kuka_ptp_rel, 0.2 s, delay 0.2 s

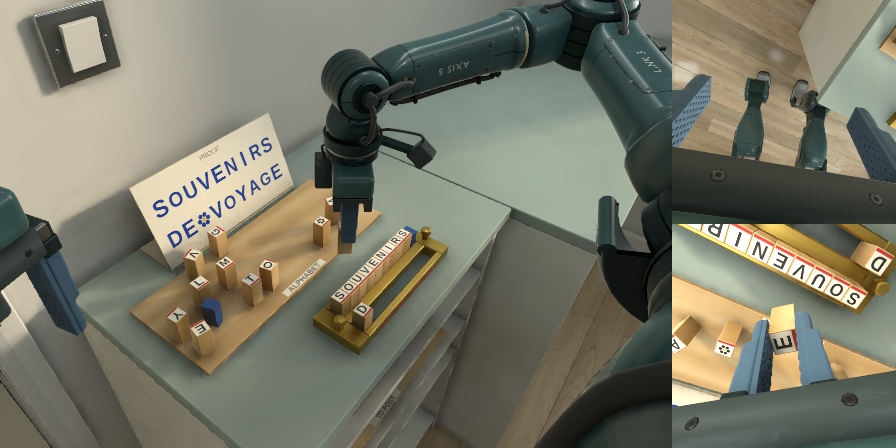R joints 113 69 -116 116 -85 83 21, 395 -316 109, 0 0 -100, -41 91 0, 19. L joints 118 25 -97 85 115 -97 60, 471 94 283, 0 0 -100, 0 -100 0, 110. Torso joints 357. Base. Camera 226 162 558, 27 -70 -66, -92 -39 3

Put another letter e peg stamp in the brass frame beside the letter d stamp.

R: PTP_REL {A1 -1.28, A2 0.06, A3 1.18, A4 5.14, A5 -0.89, A6 -0.15, A7 -12.31}
R: GRIP(15.2)
